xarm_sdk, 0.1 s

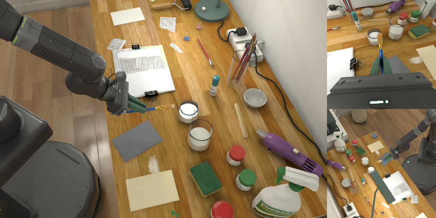R 344 -436 103, 40 -63 -67, -83 -56 4, 10. Camera -77 -783 871, 48 30 -82, 53 -85 0
arm.set_servo_cartesian([343.6, -436.4, 102.9, 176.6, -48.0, -53.1])
arm.set_gripper_position(78)

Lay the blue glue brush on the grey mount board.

arm.set_servo_cartesian([298.5, -450.2, 91.2, 175.7, -46.6, -48.7])
arm.set_gripper_position(50)
